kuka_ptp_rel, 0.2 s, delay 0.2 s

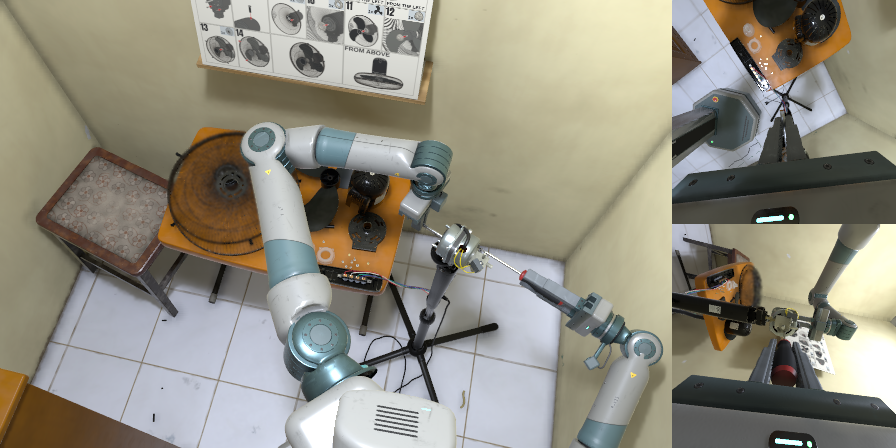R joints 41 -1 -29 77 -74 82 -160, 561 177 993, -38 93 0, -4 -1 100, 29. L joints 77 77 -66 127 -85 101 -18, 440 419 988, 0 0 -100, 92 38 0, 7. Torso joints 681. Base. Camera -14 -29 2259, 21 39 -90, 85 -52 -3

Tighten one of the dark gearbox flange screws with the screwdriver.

R: PTP_REL {A1 0.74, A2 0.87, A3 -1.69, A4 -0.07, A5 1.44, A6 -1.25, A7 22.20}
R: GRIP(19.1)
L: GRIP(0.1)
